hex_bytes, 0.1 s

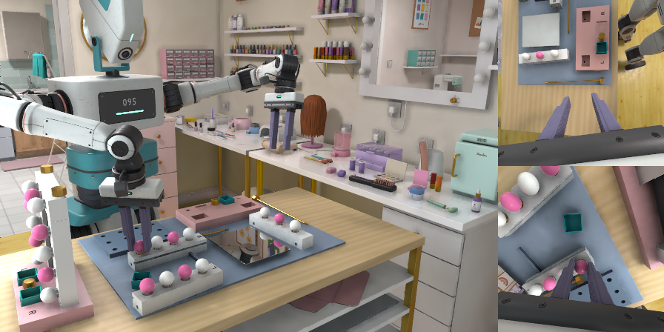R -253 444 913, 1 98 17, -100 0 8, 27. L 99 298 1327, -8 97 -23, -69 11 72, 47. Base. Camera 503, 0 27 96, 100 -1 0

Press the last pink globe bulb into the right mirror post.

800800800800800800AC4800800800800800800A24800800800
